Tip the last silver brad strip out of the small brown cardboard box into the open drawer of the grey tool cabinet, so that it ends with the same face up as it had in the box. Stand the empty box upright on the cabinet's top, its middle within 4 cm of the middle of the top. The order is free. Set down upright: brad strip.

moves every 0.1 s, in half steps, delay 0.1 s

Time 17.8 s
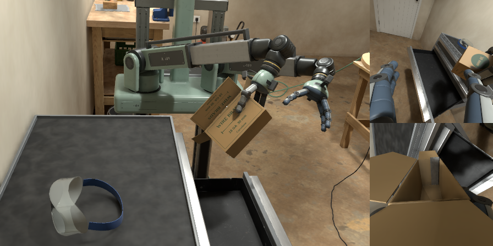C527 R556626528454574451546567558069t500455645i512541647m488541647e565590575 L607628535457538418413461528126t500575645i512426647m488426647e616610603

R487508519468470529500
R485518524465472530500
R483528528464474529500
R483536530460476528500
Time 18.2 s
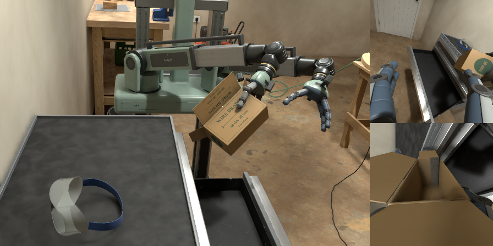C527 R554628530453556432526582551069t500455645i512541647m488541647e562601588 L607628535457538418413461528126t500575645i512426647m488426647e616610603

R484540532459478525500
R486546533457478523500
R493550531457480523500
R501556526456482522500
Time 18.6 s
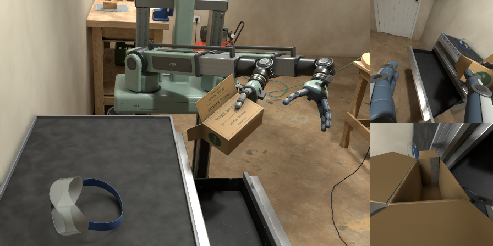C527 R552634535457533416508594532069t500455645i512541647m488541647e556619601 L607628535457538418413461528126t500575645i512426647m488426647e616610603

R511562521456484522500
R522568515456484522500
R533576510456484520500
R547592505458482514500
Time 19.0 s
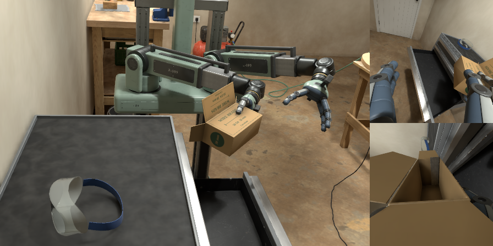C527 R554643538462506408494599509069t500455645i512541647m488541647e555641607 L607628535457538418412461528126t500575645i512426647m488426647e616610603

R559606501466480505500
R561608497483478489500
R555600495503478475500
R541588494519480466500
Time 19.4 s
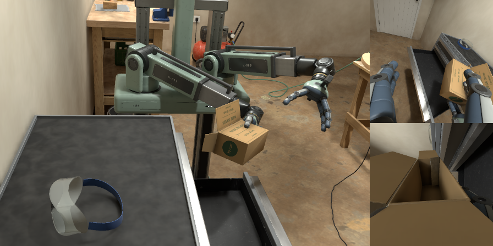C527 R563659538472489405493599491069t500455645i512541647m488541647e559660608 L607628535457538418412461528126t500575645i512426647m488426647e616610603

R529580491528480464500
R515576488533480463500
R500578487535478464500
R482584485532476465500
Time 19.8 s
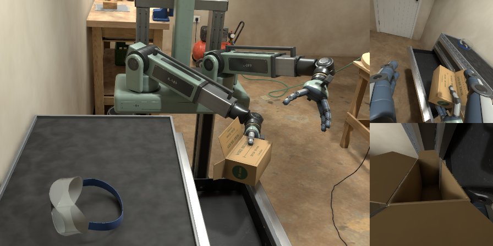C527 R568673536482507402512599505069t500455645i512541647m488541647e556661608 L607628535457538418413461528126t500575645i512426647m488426647e616610603

R463590484528476464500
R440592482521476465500
R427588484515478465500
R434566488508478467500
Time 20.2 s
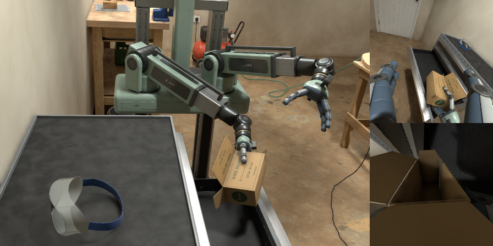C527 R563687534498524403529593522069t500455645i512541647m488541647e541665606 L607628535457538418413461528126t500575645i512426647m488426647e616610603

R453540493502480467500
R477514500498484465500
R490498505495490466500
R494492511492496465500
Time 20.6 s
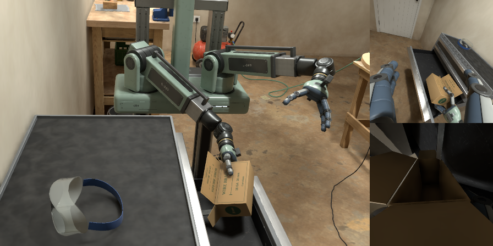C527 R556694533513524404544586527069t500455645i512541647m488541647e529669606 L607627535457538418413461528126t500575645i512426647m488426647e616610603

R493490512491502467500
R494490517491506467500
R496492518491508471500
R497494514492506480500
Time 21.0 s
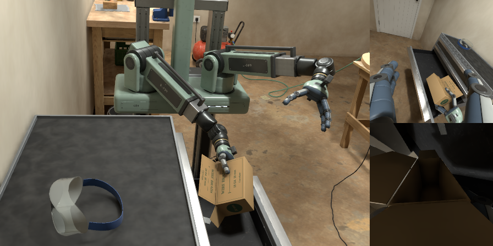C527 R555693534516518403557579524069t500455645i512541647m488541647e528671608 L607628535457538418413461528126t500575645i512426647m488426647e616610603

R499496508495504490500
hold
hold
hold
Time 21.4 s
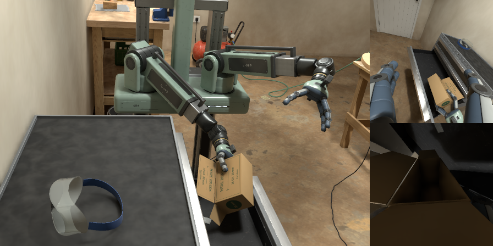C527 R555692536515513402564574520069t500455645i512541647m488541647e528672610 L607628535457538418413461528126t500575645i512426647m488426647e616610603

R526464488499502487500
R550430476495504473500
R552410468494508459500
R535412468492510452500
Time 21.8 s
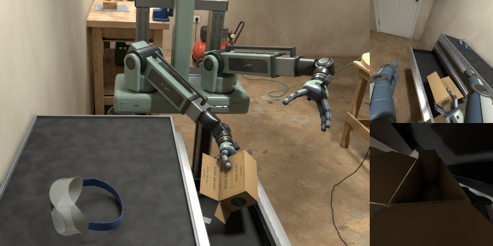C527 R559686534514511402570569518069t500455645i512541647m488541647e531670609 L607627535457538418412461528126t500575645i512426647m488426647e616610603

R512422473494510449500
R496430475492510448500
R486436475492510448500
R479440475492510448500
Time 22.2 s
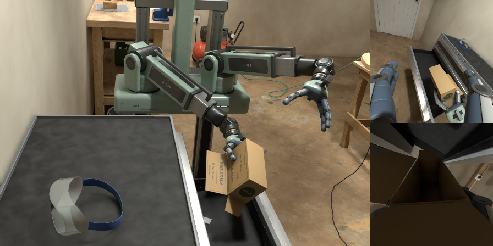C527 R561673529510503401589544510069t500455645i512541647m488541647e536663604 L607628535457538418413461528126t500575645i512426647m488426647e616610603

R477442476490508447500
R473444475490508447500
R470448476489508449500
R469448476489508449500
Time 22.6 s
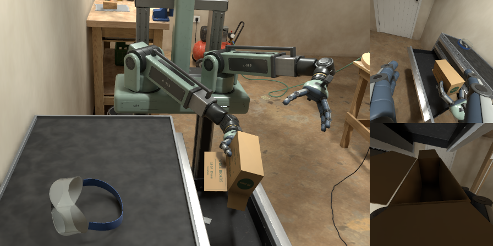C527 R557664525505496400598517504069t500455645i512541647m488541647e536659601 L607628535457538418413461528126t500575645i512426647m488426647e616610603

R466450477489508449500
R464450476489508449500
R462452475489508449500
R462452475487508448500
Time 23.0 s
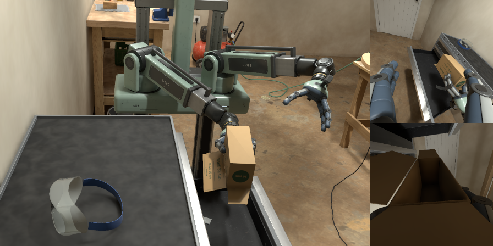C527 R552656522499490401599490500069t500455645i512541647m488541647e534656598 L607628535457538418413461528126t500575645i512426647m488426647e616610603

R462454475487508448500
R460456476487508448500
R458456474487508448500
R458456476485508449500
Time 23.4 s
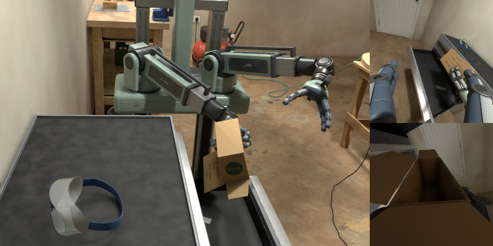C527 R546649518491484402592462497069t500455645i512541647m488541647e533653594 L607628535457538418413461528126t500575645i512426647m488426647e616610603

R458458476485508449500
R458458476485508449500
R456458475485506449500
R456460475483506449500
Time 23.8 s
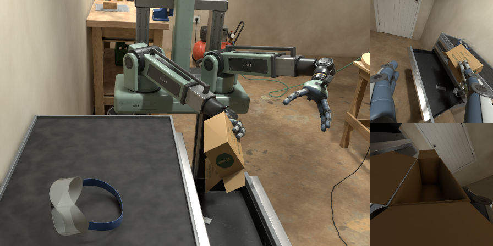C527 R539642514482480404578438498069t500455645i512541647m488541647e533650590 L607628535457538418413461528126t500575645i512426647m488426647e616610603

R454462474482508451500
R452462474482508451500
R451462476482508451500
R450464475482508451500
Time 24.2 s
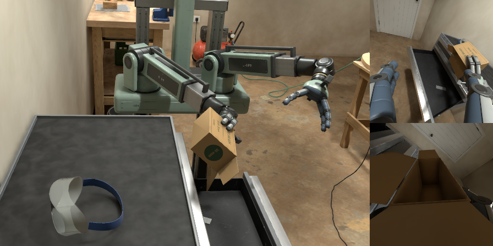C527 R532637510472478407558419502069t500455645i512541647m488541647e532646585 L607628535457538418413461528126t500575645i512426647m488426647e616610603

R448464474480508450500
R446464473480508452500
R443466475480508452500
R441468474480510452500
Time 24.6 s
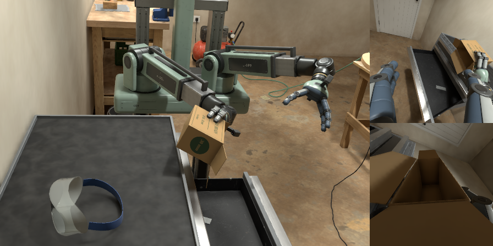C527 R523631506462477410535407509069t500455645i512541647m488541647e530642580 L607628535457538418413461528126t500575645i512426647m488426647e616610603

R441470474480510452500
R440470473477510453500
R437472474477510453500
R437472474477510453500
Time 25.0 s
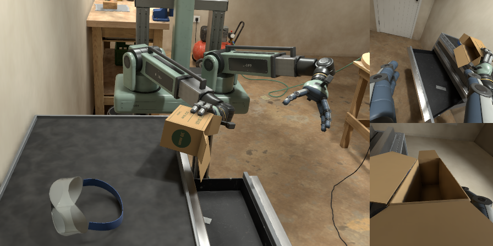C527 R513627502451478415510402520069t500455645i512541647m488541647e528638573 L607628535457538418413461528126t500575645i512426647m488426647e616610603

R435476474477510453500
R435476474477510453500
R433478473477512453500
R433482473477512453500
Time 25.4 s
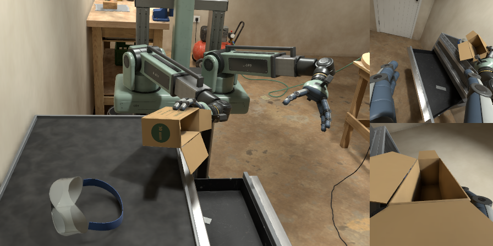C527 R503623498441482421486406532069t500455645i512541647m488541647e525634567 L607628535457538418413461528126t500575645i512426647m488426647e616610603

R433482473476512455500
R433486473476512455500
R433486473476512455500
R433488473476514455500
